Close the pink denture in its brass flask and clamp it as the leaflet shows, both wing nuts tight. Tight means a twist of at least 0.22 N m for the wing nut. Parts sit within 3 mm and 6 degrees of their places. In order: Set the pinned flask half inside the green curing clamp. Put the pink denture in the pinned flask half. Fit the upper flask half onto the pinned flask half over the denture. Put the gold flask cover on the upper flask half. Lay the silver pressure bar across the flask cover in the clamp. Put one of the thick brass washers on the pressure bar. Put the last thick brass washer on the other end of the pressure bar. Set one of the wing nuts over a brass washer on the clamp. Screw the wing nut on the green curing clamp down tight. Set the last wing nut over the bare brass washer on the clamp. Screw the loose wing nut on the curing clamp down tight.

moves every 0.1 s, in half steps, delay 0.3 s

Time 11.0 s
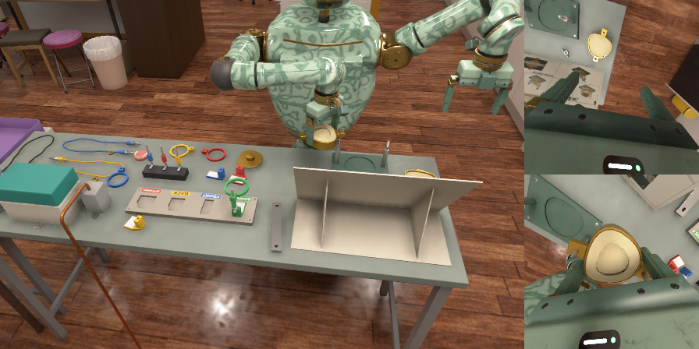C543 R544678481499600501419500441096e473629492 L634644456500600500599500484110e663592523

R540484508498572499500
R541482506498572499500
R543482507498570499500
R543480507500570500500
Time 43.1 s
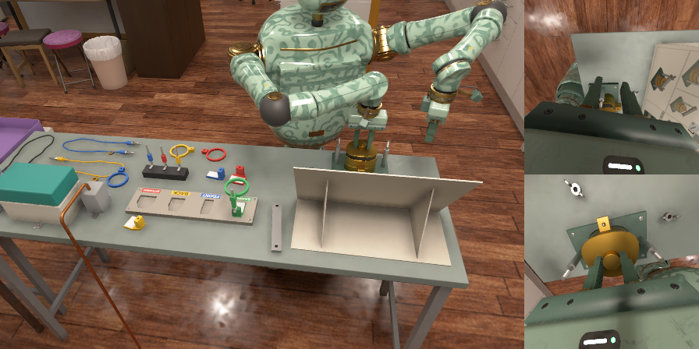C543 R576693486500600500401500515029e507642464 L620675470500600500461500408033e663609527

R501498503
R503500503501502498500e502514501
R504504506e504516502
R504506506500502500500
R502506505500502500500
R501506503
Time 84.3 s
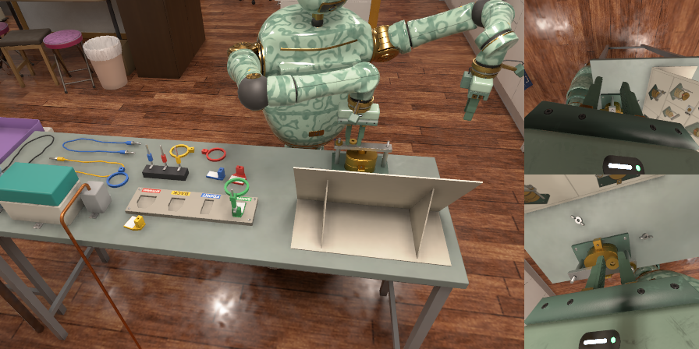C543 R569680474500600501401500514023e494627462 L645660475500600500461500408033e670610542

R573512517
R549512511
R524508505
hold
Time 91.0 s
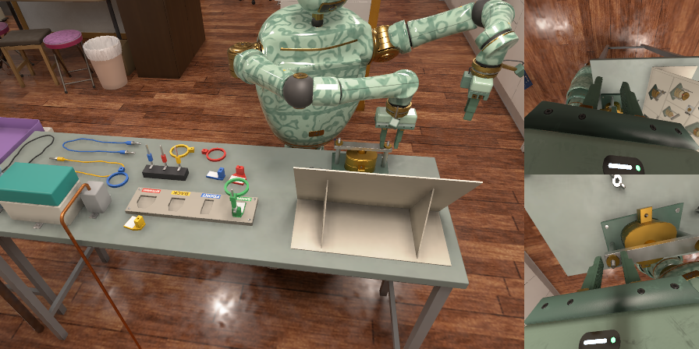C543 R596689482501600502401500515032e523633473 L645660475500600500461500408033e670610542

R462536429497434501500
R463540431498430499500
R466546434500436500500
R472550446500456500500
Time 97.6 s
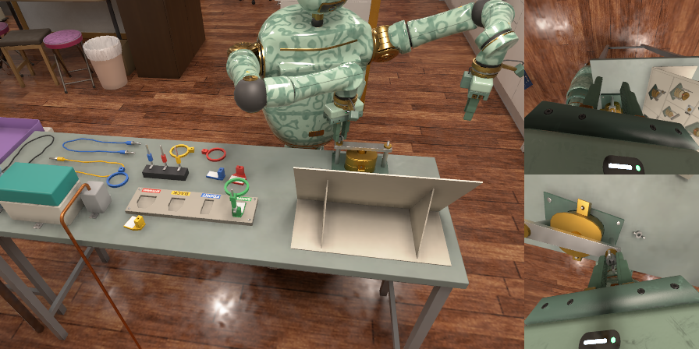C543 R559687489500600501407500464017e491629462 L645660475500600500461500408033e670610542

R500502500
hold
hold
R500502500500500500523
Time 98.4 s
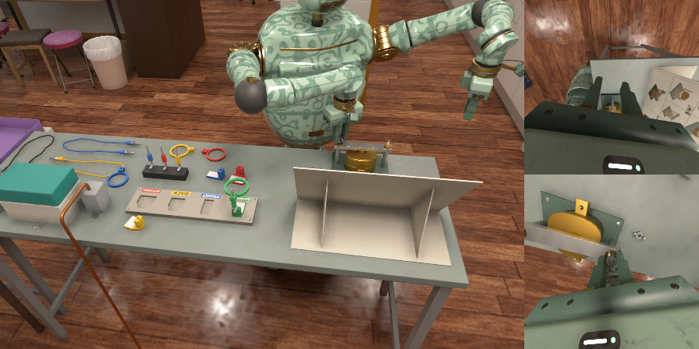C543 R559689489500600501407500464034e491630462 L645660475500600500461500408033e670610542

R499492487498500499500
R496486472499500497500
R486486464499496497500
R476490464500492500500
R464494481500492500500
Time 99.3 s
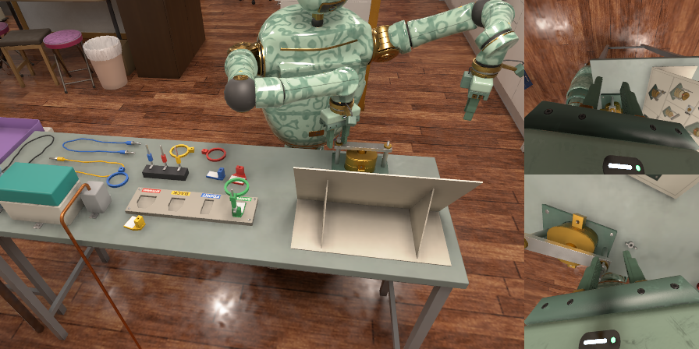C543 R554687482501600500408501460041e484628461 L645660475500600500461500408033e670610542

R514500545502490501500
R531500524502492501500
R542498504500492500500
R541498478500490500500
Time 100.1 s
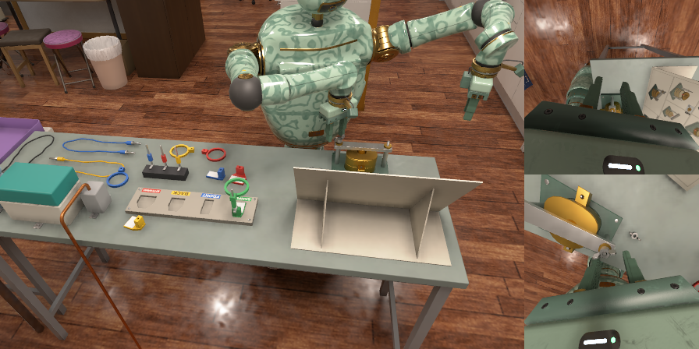C543 R556687490500600500415500448039e489627462 L645660475500600500461500408033e670610542

R460500492500492500500
R456500519500492500500
R463500539500492500500
R480500548499492502500
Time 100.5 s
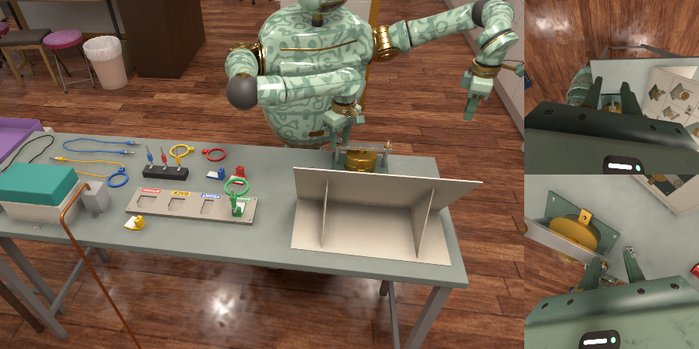C543 R556687481501600500418501442041e485626462 L645660475500600500461500408033e670610542

R504498545499490502500
R527498528500490500500
R543500511502490501500
R546500486502492501500
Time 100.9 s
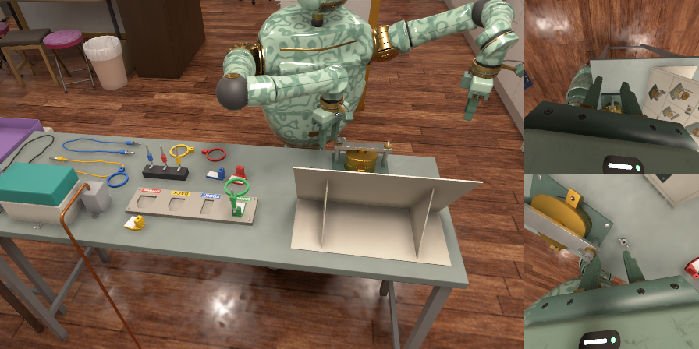C543 R549687487501600500422501438040e480626462 L645660475500600500461500408033e670610542

R542500465500492500500
R523500453499492497500
R499500454499492497500
R477498467500492500500
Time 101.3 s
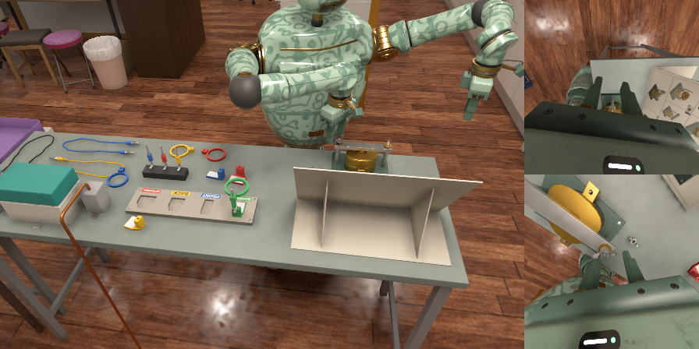C543 R556687489500600500426500433039e489626462 L645660475500600500461500408033e670610542

R463498485500492500500
R456500508498492499500
R456500530498490499500
R472500543500490500500
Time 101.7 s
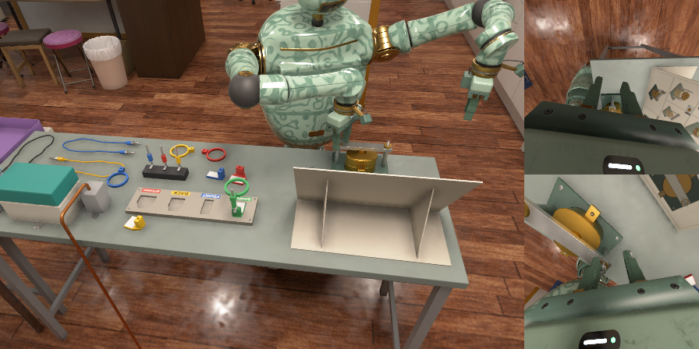C543 R558687480501600500431501428041e487625462 L645660475500600500461500408033e670610542

R496500546502490501500
R523500535501492503500
R538500518499492502500
R547498495500490500500
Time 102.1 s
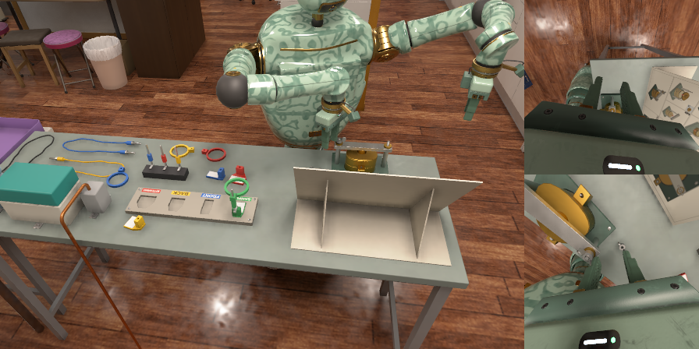C543 R550687485502600500436501423040e480625462 L645660475500600500461500408033e670610542

R547498474501490498500
R532498459501492498500
R512500455500492500500
R485500464498492499500
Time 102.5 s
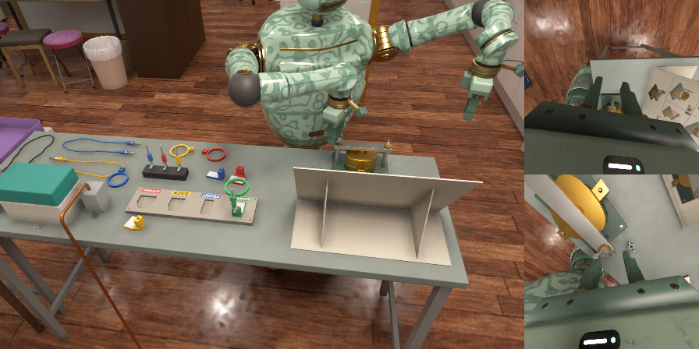C543 R556687489500600500441500419039e489625462 L645660475500600500461500408033e670610542

R466500478498492499500
R453500498500492500500
R451500521500492500500
R465500538500490500500
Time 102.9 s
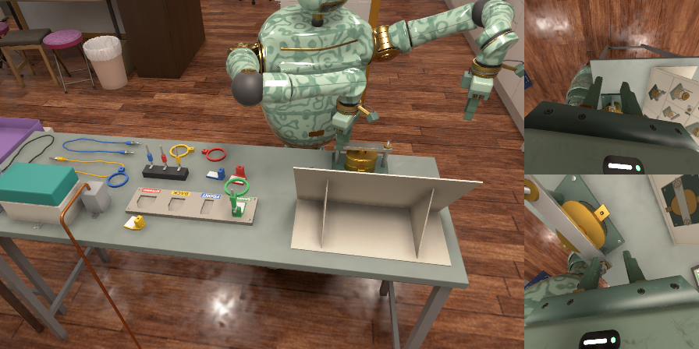C543 R559687480501600500446501416041e489624462 L645660475500600500461500408033e670610542

R486500544500490500500
R515500536499492502500
R534500527501492503500
R539500509502490501500
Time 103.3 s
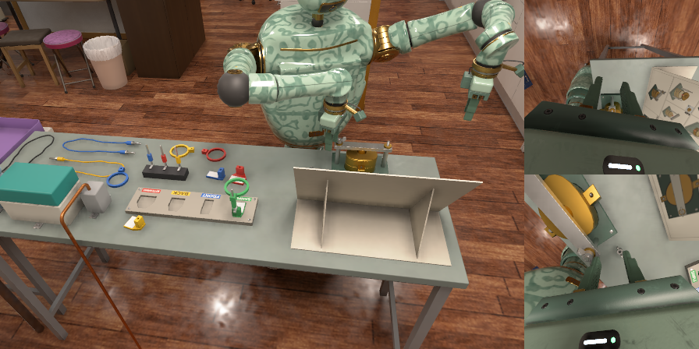C543 R551687483502600500452501412040e481624462 L645660475500600500461500408033e670610542

R534500496501492498486
R522504500
R510508506
R501506507500500500500
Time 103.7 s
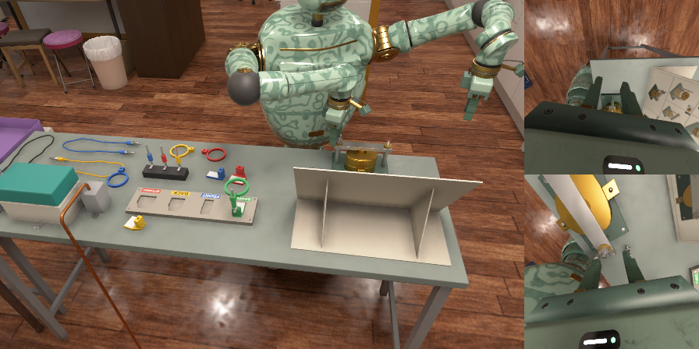C543 R556688488500600500458500409040e488624462 L645660475500600500461500408033e670610542

hold
hold
hold
R499500502500530500500
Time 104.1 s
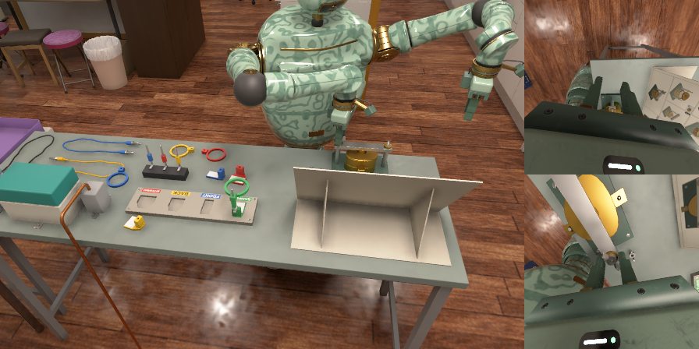C543 R559689489501600500459501409025e491624463 L645660475500600500461500408033e670610542

R499500502500564500500
R499500502500588500500
R500498500500604500500e498526495
R499498502500610500500
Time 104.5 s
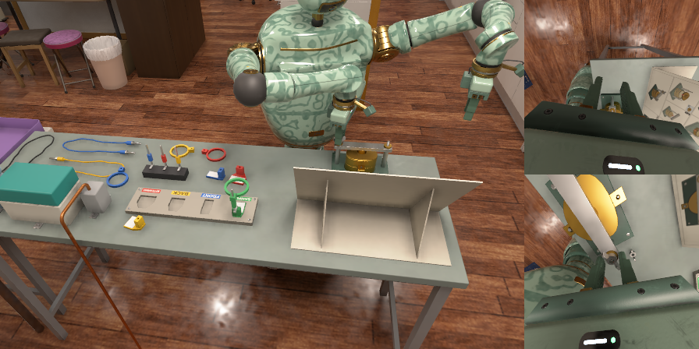C543 R559689489501600500452501412025e491625462 L645660475500600500461500408033e670610542

R499500502500608500500
R499500502500594500500
R499500502500578500500
R499500502500562500500
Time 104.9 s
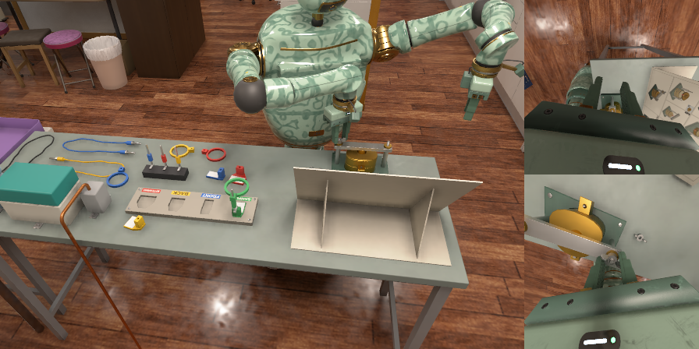C543 R559689489501600500405501467026e491630462 L645660475500600500461500408033e670610542

R501500503500552500500
R501500503500546500500
R501500503500546500500
R501500503502546501500
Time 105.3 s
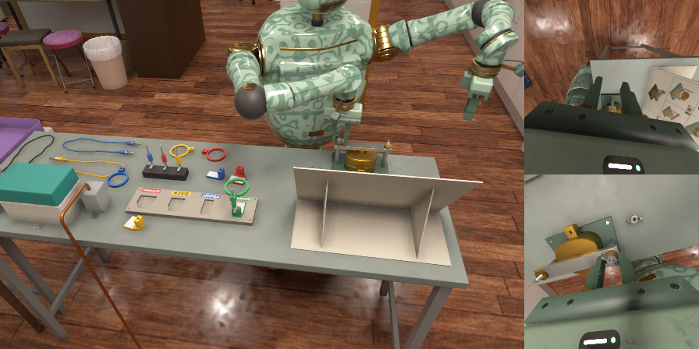C543 R559689489501600500404501527026e491634461 L645660475500600500461500408033e670610542

R501500503500544500500
R501500503500534500500
R499500502500486500500
hold
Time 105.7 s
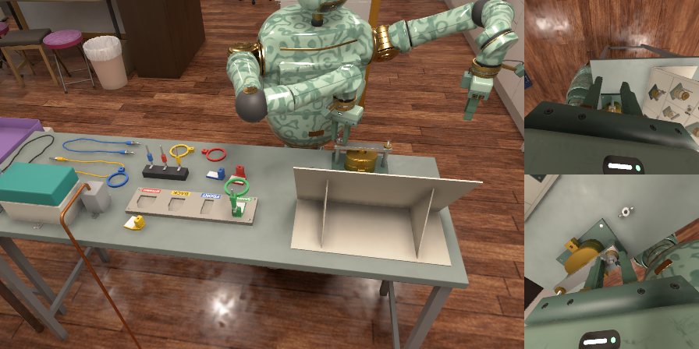C543 R559689489501600500419500559027e491636461 L645660475500600500461500408033e670610542

hold
R500498500
hold
R500492500500500500505
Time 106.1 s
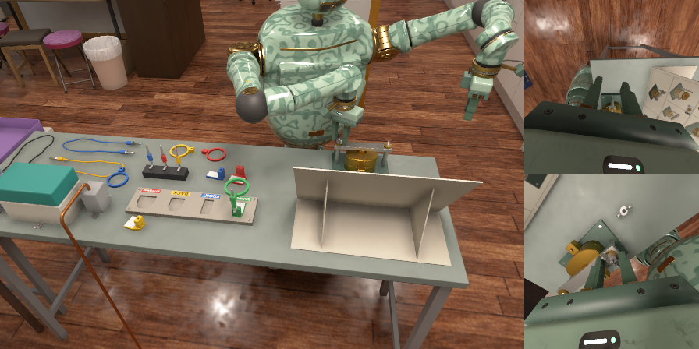C543 R559689489501600500420501560025e491636461 L645660475500600500461500408033e670610542

R499478502
R488468497500506500500
R468470489500518500500
R445486480500534500500
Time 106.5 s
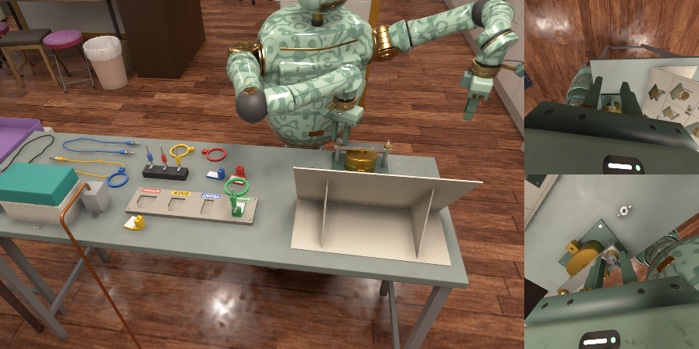C543 R559688489501600500420500560030e491636461 L645660475500600500461500408033e670610542

R432516477500550500500
R435548478500562500503
R450570484501564503500
R467578491501558503500
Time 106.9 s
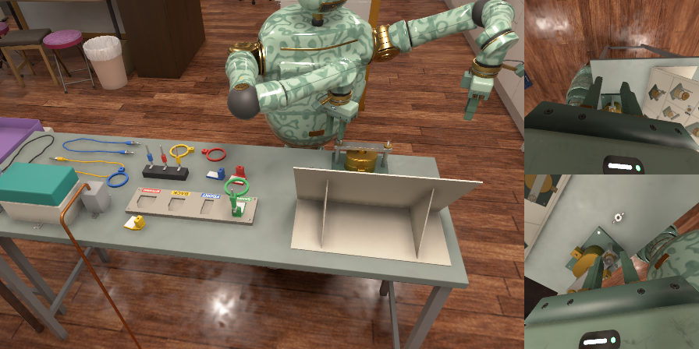C543 R553683487501600500429501570030e484634461 L645660475500600500461500408033e670610542

R482576497499548502500
R492564499498534499500
R496546500500518500500
R497526501500506500500
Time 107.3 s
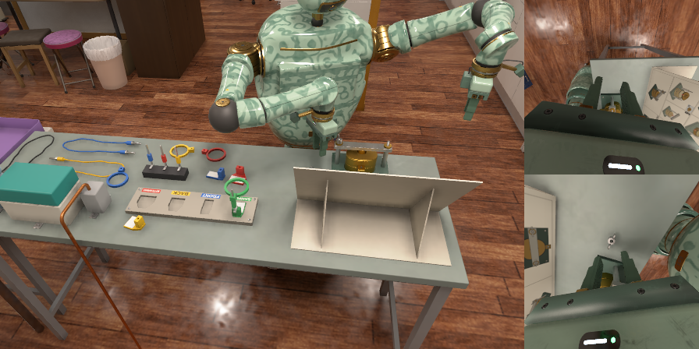C543 R542696483500600501467499594033e472645461 L645660475500600500461500408033e670610542

R500510500
hold
hold
hold
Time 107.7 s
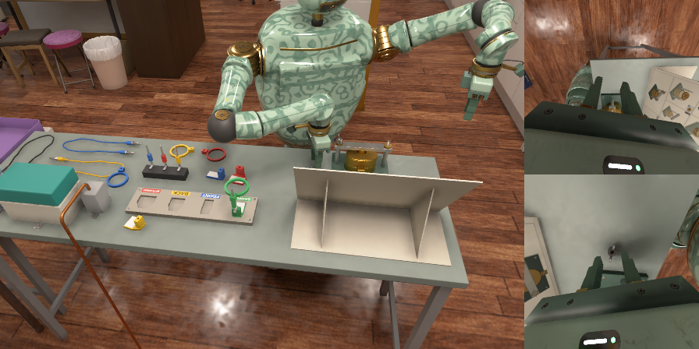C543 R540707482500600501483499599033e470653462 L645660475500600500461500408033e670610542

hold
R501506503
R503516503499502502500
R501524503
R501530503
R499528502
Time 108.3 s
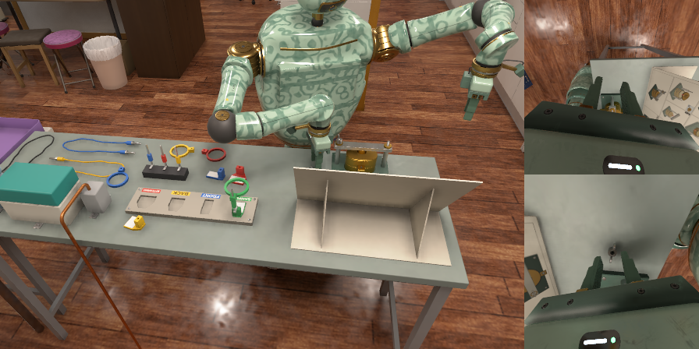C543 R541708482500600500483500598033e470654462 L645660475500600500461500408033e670610542

R500522500
R500514500
R500508500
R499504502
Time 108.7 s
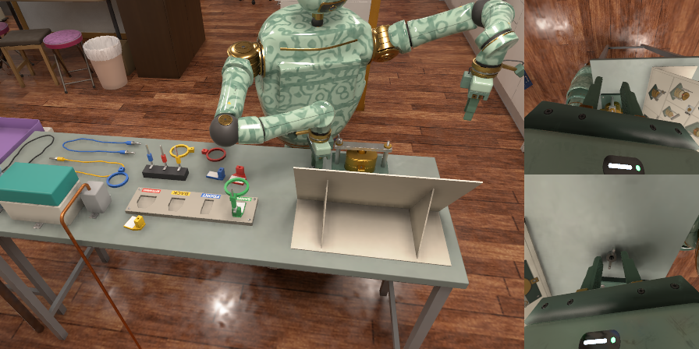C543 R541714483499600500484500599033e471657463 L645660475500600500461500408033e670610542

hold
hold
R500498500500500500467
hold
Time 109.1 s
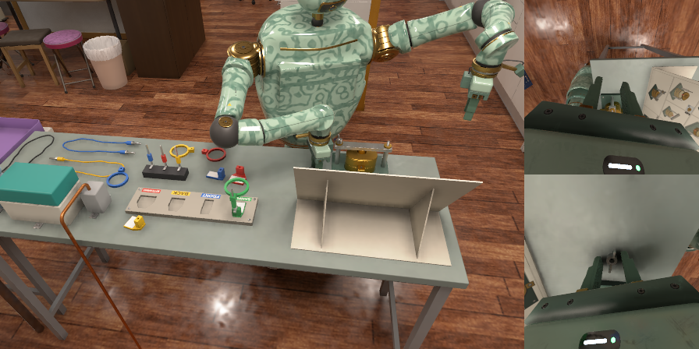C543 R541716483500600500484500599033e471659463 L645660475500600500461500408033e670610542

hold
R499500502
hold
hold
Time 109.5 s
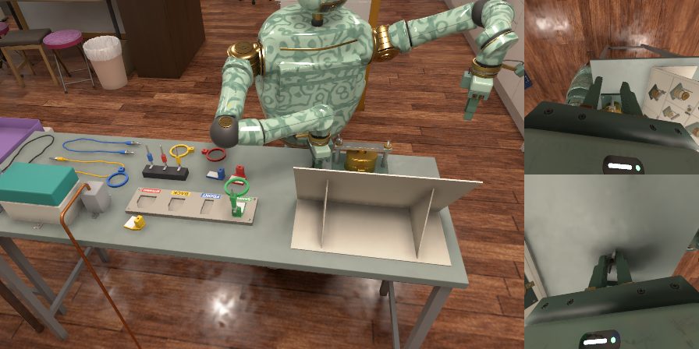C543 R541716483500600500484500599016e471659463 L645660475500600500461500408033e670610542

R500482500
R500460500
R504430500
R511406500
R522394500500492500500
R532392500500478500500
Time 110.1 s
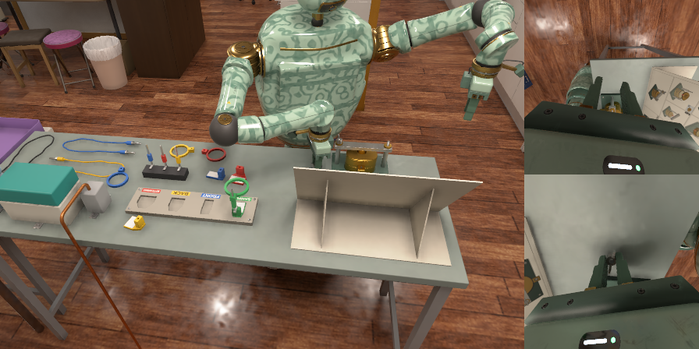C543 R541711483500600500484500599016e471657462 L645660475500600500461500408033e670610542

R545408501500456500500
R556426501500436500500
R565450500500424500500
R569468500501420498500
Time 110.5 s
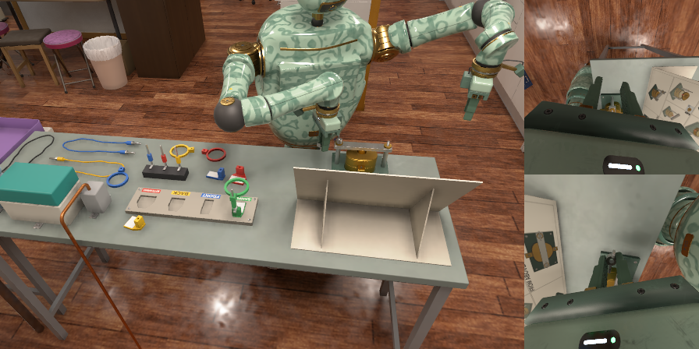C543 R546688483500600500472500596016e477643460 L645660475500600500461500408033e670610542

R571484501501420498500
R572494499499418497500
R572504499499416497500
R574510500501416498500
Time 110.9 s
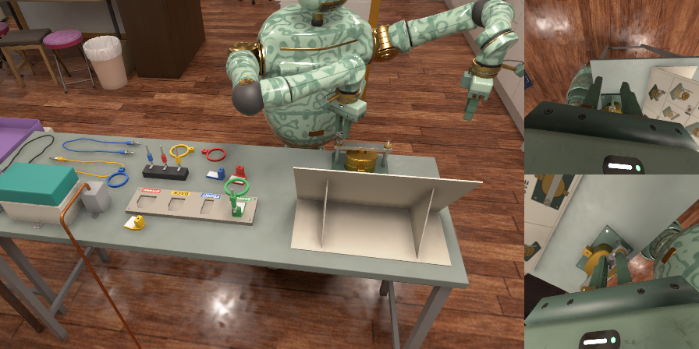C543 R561678483500600500425500566016e490630461 L645660475500600500461500408033e670610542

R577512501501418498500
R580512500499422497500
R577512501499434497500
R571510501499450497500
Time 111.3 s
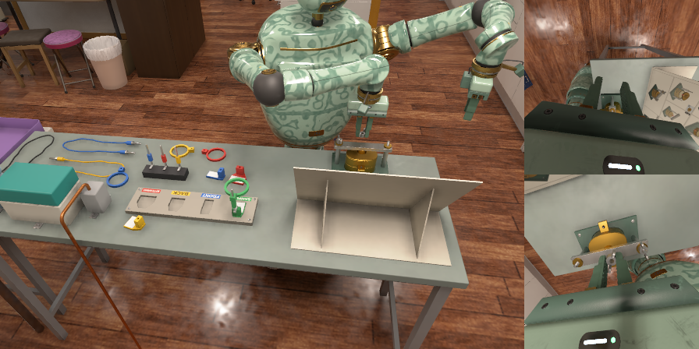C543 R577680483500600500400500509016e504626465 L645660475500600500461500408033e670610542

R556508499499470497500
R539506499
R520502499
hold
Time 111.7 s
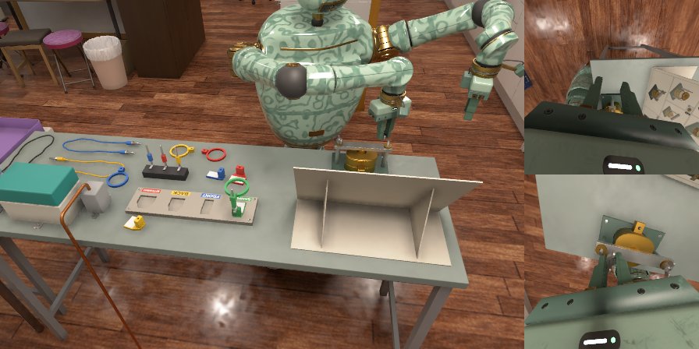C543 R593682483501600501406501466016e519625471 L645660475500600500461500408033e670610542

R499500502
hold
hold
hold
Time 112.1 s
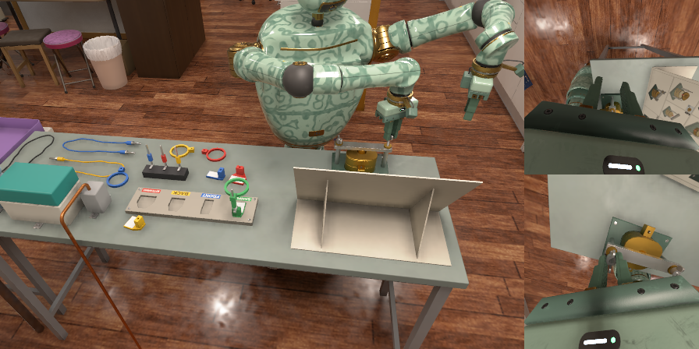C543 R596682483501600500407501464016e523626474 L645660475500600500461500408033e670610542

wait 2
R499502502
R498504504499500502500
R498506504
R500508504
R500510504
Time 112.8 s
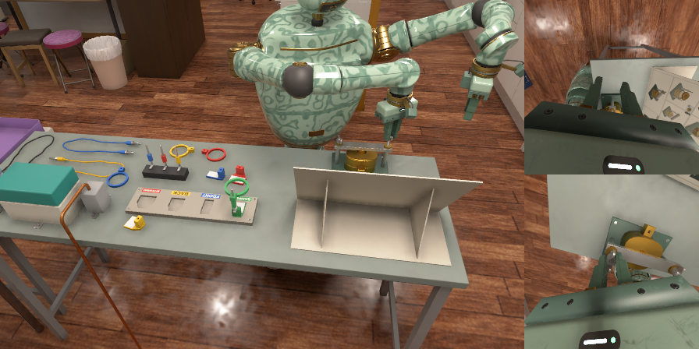C543 R596683484501600500407501464016e523626474 L645660475500600500461500408033e670610542

R499510502
R499510502
R499510502
R499510502
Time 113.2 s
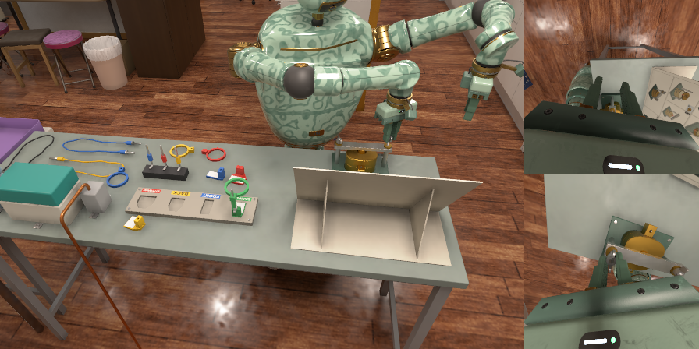C543 R596685484501600500407501464016e524627474 L645660475500600500461500408033e670610542

R500496500
hold
hold
R499498502
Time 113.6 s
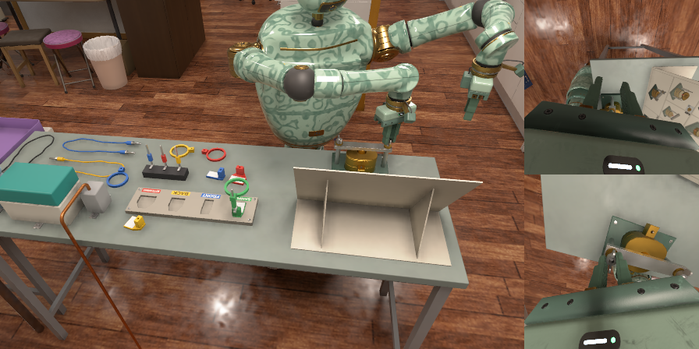C543 R596687484501600500407500464016e524628474 L645660475500600500461500408033e670610542

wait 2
R499492502
R498488499
R498486499
R499488502
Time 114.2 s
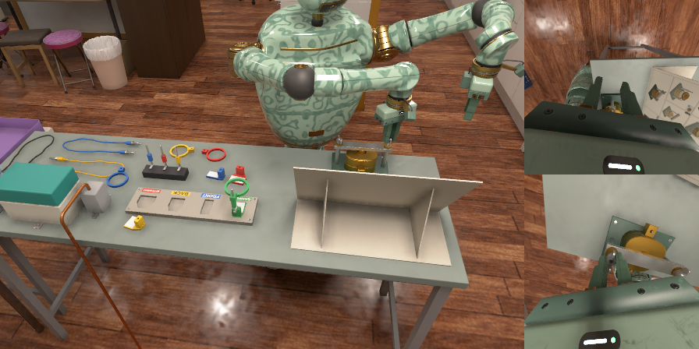C543 R596686484501600500407501464016e524628474 L645660475500600500461500408033e670610542

R499492502
hold
hold
hold
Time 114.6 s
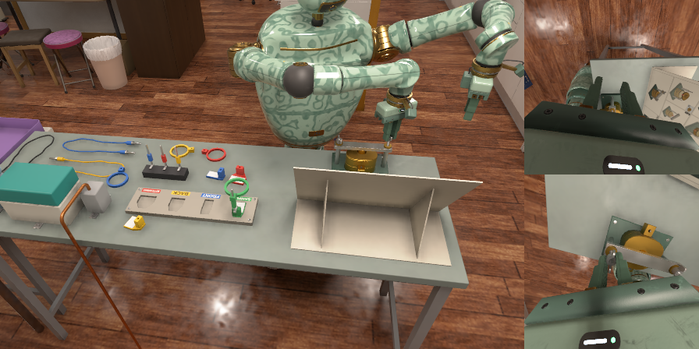C543 R596684484501600500407501464016e524626474 L645660475500600500461500408033e670610542

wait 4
R499502502
R499504502
R500508500
R500510500
R499510502
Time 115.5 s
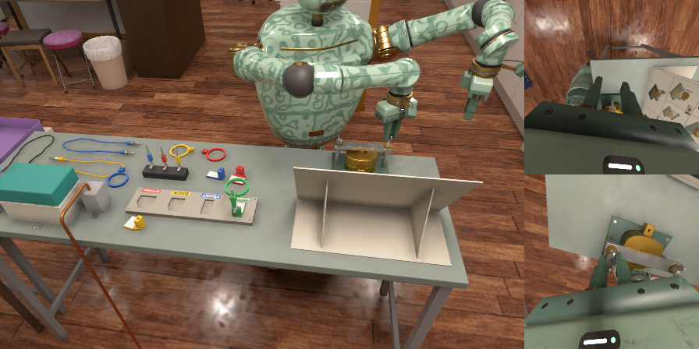C543 R596683484501600500407501464016e524626474 L645660475500600500461500408033e670610542

R499510502
R499510502
R500510500
R500510500
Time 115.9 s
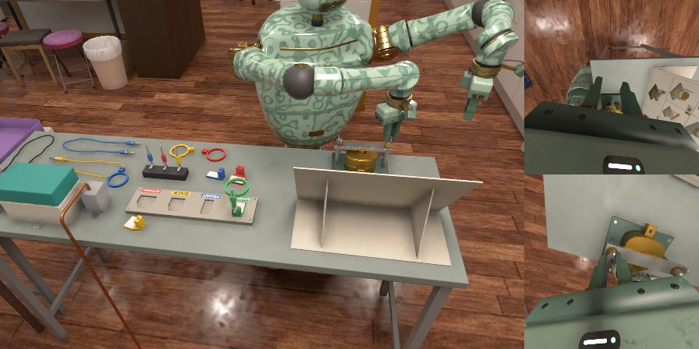C543 R596685484501600500407501464016e524627474 L645660475500600500461500408033e670610542

R499508502
R499506502
hold
hold
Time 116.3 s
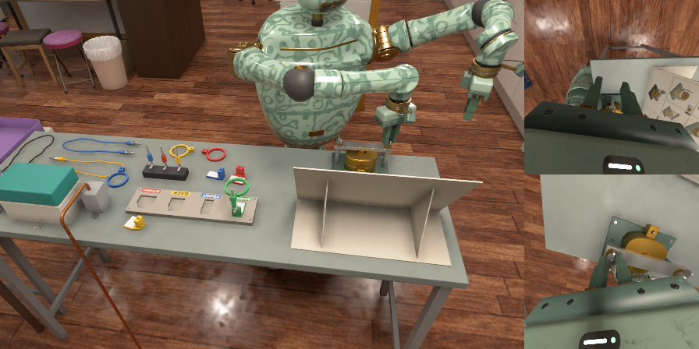C543 R596688484501600500407501464016e524629474 L645660475500600500461500408033e670610542

R499500502502500501524
hold
hold
hold
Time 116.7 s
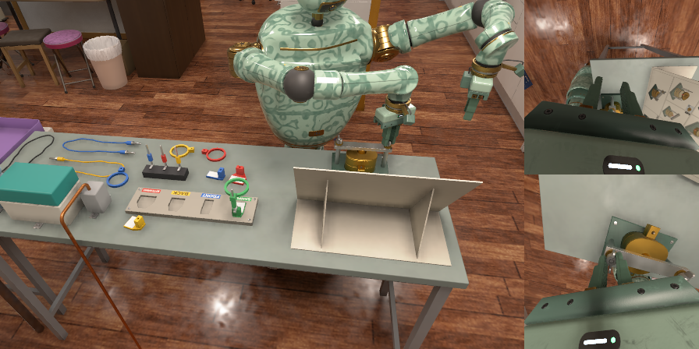C543 R596689484501600500407500464016e524629474 L645660475500600500461500408033e670610542

R499496491
R501490477501500498500
R492486467501498498500
R478488463
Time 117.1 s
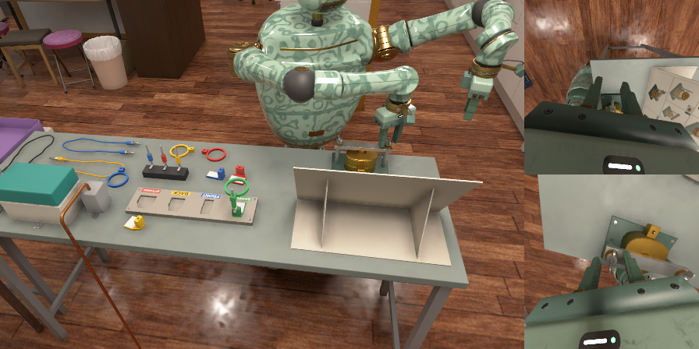C543 R596689484500600501407500464040e524629474 L645660475500600500461500408033e670610542

R468492472500496500500
R460496492
R459498516500496500500
R465498540
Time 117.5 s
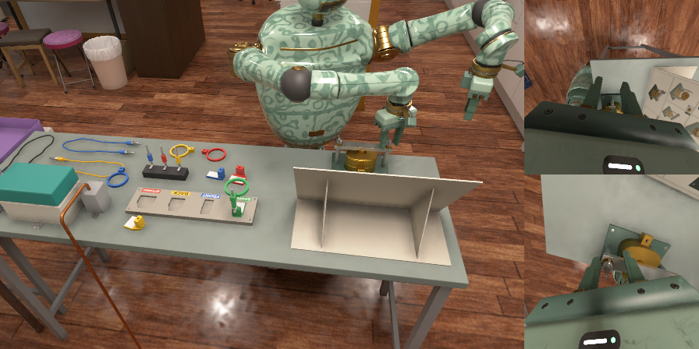C543 R594687478501600501407501463040e521628472 L645660475500600500461500408033e670610542

R482500551501496503500
R503500551501496503500
R525498534502496501500
R540498512500496500500
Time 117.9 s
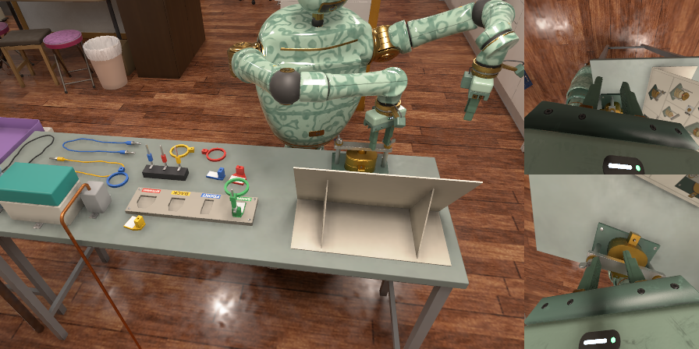C543 R587686480502600501408502461040e514627468 L645660475500600500461500408033e670610542

R542500487500496500500
R536500465500496500500
R518500451500496500500
R497500449
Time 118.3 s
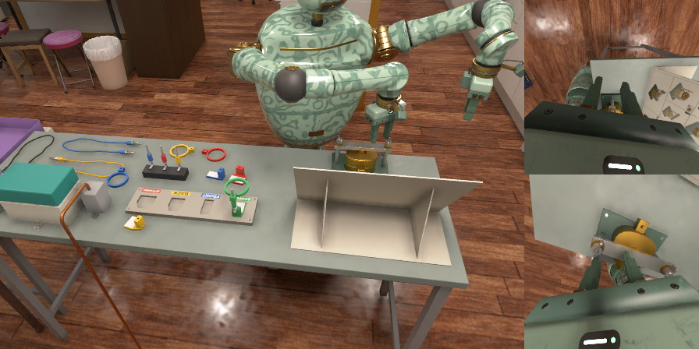C543 R591686486501600501409501458039e519627471 L645660475500600500461500408033e670610542

R476500464501496498500
R460500488
R456500512498496499500
R462500536
